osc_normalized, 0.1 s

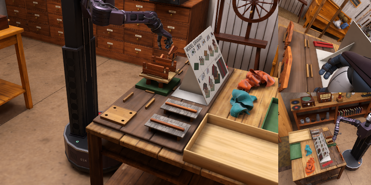R 491 -151 192, 1 1 -100, 76 65 1, 25, tips 12 20 105, 20 58 106, 6 58 105, -9 33 55, -18 33 49. Base. Camera 834 -1676 778, -26 83 -49, 95 31 3

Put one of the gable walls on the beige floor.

[-0.013, 0.069, -0.014, -0.011, -0.003, -0.164, 0.38, 0.000, 0.000, 0.000, 0.000, 0.000, 0.000, 0.000, 0.000, 0.000, 0.000, 0.000, 0.000, 0.000, 0.000, 0.000, 0.000, 0.000, 0.000]
